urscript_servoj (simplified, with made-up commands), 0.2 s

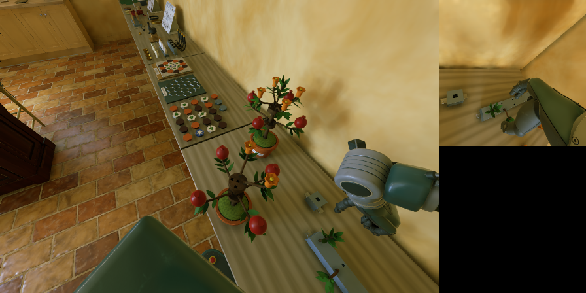R joints 110 43 -123 128 77 -101 159, 418 -201 1134, 0 0 -100, 22 -97 0, 60, tips 15 9 124, 23 84 126, 6 84 125, -10 41 66, -22 39 60. Torso joints 881. Base. Camera 116 38 1595, 50 34 -79, 56 -83 0
servoj([1.9194, 0.7465, -2.1523, 2.2263, 1.3356, -1.7590, 2.7798])
rq_move(95)
set_thumb([0.015, 0.009, 0.124])
set_index([0.023, 0.084, 0.126])
set_middle([0.006, 0.084, 0.125])
set_ring([-0.010, 0.041, 0.066])
set_little([-0.022, 0.039, 0.060])
set_torso([0.881])
set_base([0.000, 0.000, 0.0000])

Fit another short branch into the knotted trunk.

servoj([1.9196, 0.7469, -2.1524, 2.2298, 1.3353, -1.7596, 2.7827])
rq_move(94)
set_little([-0.021, 0.039, 0.059])
set_base([-0.003, 0.001, 0.0005])
